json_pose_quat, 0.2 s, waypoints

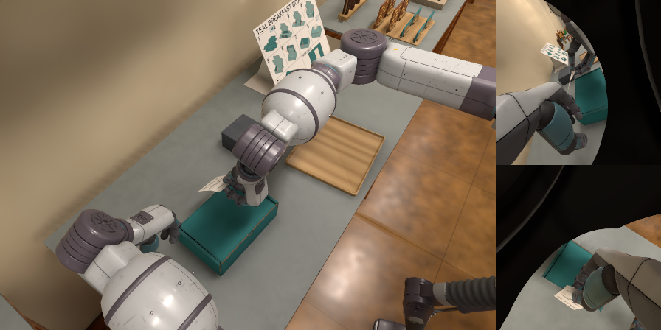R 761 -26 188, 73 -29 -62, -57 25 -79, 0, tips 22 48 153, 30 65 154, 5 64 154. L 857 184 174, 0 0 -100, 14 99 0, 31, tips 21 -32 153, 30 -84 155, 5 -83 154. Base. Camera 564 468 942, 18 -59 -79, -95 -30 1
{"right": {"position": [0.761, -0.026, 0.188], "rotation": [0.248, -0.497, 0.749, -0.361], "gripper": 0.000, "thumb": [0.022, 0.048, 0.153], "index": [0.030, 0.065, 0.154], "middle": [0.005, 0.064, 0.154]}, "left": {"position": [0.857, 0.184, 0.174], "rotation": [0.000, 0.069, 0.998, 0.001], "gripper": 0.031, "thumb": [0.021, -0.032, 0.153], "index": [0.030, -0.084, 0.155], "middle": [0.005, -0.083, 0.154]}, "base": [0.000, 0.000, 0.000]}

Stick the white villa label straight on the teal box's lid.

{"right": {"position": [0.750, 0.007, 0.178], "rotation": [0.251, -0.497, 0.749, -0.360], "thumb": [0.022, 0.055, 0.151], "index": [0.030, 0.061, 0.153], "middle": [0.006, 0.061, 0.153]}, "left": {"index": [0.030, -0.084, 0.154], "middle": [0.006, -0.083, 0.154]}}
